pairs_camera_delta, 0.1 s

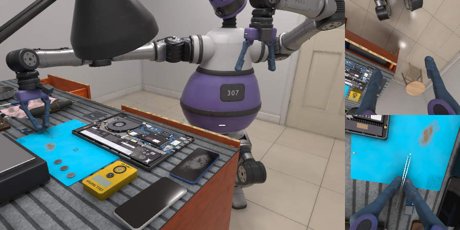R -430 32 805, 15 96 25, -67 28 -69, 5. L 268 -154 793, -1 92 38, 99 -4 13, 100. Camera 1126, 1 -92 -38

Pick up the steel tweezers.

R: position x=+2 y=+2 z=-2 grip=+3 | L: position x=+0 y=+0 z=+0
